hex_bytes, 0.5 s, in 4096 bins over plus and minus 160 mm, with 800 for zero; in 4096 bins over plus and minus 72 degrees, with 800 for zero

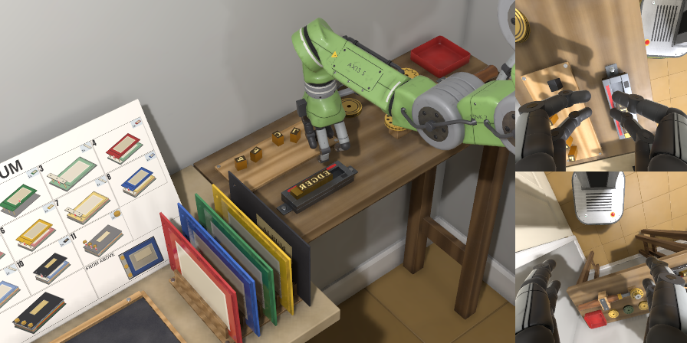R 451 969 1194, 0 100 0, -95 0 -30, 126, tips 18 -74 147, 18 74 147, -18 74 147, -18 -74 147. L 80 1145 1256, 7 100 2, 32 0 -95, 26, tips 18 21 130, 18 -21 130, -18 -22 147, -18 21 147. Base. Camera 1210, -3 69 72, 100 5 0

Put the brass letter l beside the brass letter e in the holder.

7F980380280080080000080080080080080080080080080080080080073544B81E7AF804C25CAC800800800800800800800800800800800800800800800
